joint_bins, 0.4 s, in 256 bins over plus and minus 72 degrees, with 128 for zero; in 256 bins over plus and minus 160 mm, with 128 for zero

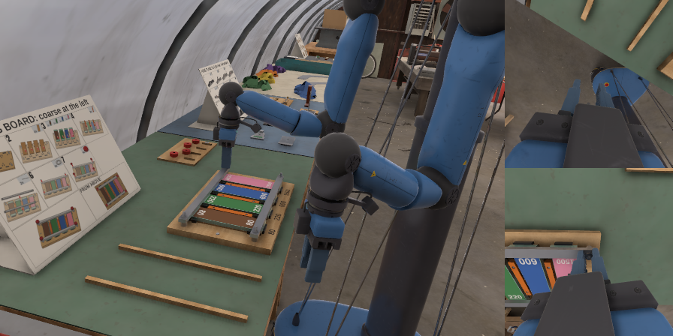R joints 15 0 110 0 -109 4, 417 -307 58, 0 0 -100, -32 -95 0, 15. L joints 14 -3 120 0 -113 -27, 401 297 94, 6 2 -100, -21 -98 -3, 32. Torso joints 709. Base. Camera 713 822 530, -30 -87 -38, -95 29 9

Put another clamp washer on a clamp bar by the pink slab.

128 128 127 128 129 128 0 128 128 128 128 128 128 88 128 128 128 128
